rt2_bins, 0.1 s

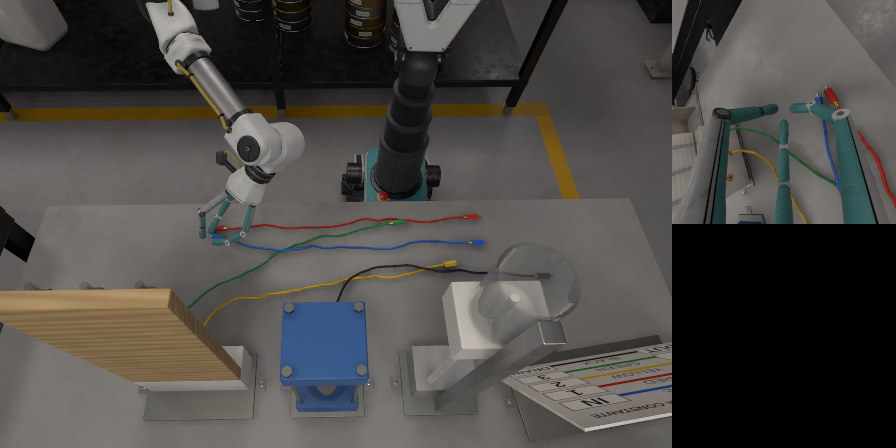R 522 -496 866, 32 -59 -74, -35 65 -67, 20, tips 0 -17 200, 14 8 200, -15 8 200. Base. Camera 980 -196 1738, -50 -2 -87, -4 100 0

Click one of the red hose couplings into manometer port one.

0 119 130 124 127 130 114 225 128 128 128 128 128 128 128 128 128 128 128 128
